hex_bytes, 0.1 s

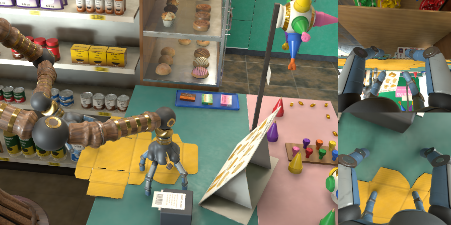R 12 1118 1191, 0 100 -3, -84 2 55, 180, tips 0 -100 179, 100 0 179, 1 100 179, -100 -1 179. L -299 1111 1389, 70 71 -5, -46 50 73, 86, tips 0 53 179, 52 0 179, 0 -52 179, -52 0 179. Base. Camera 1140, 2 56 83, 100 -3 0

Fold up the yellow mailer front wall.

8008008008008008001648008008008008008008008008008008008007627517BC81D7E68029008007F97F4800800800800800800800800800800800800
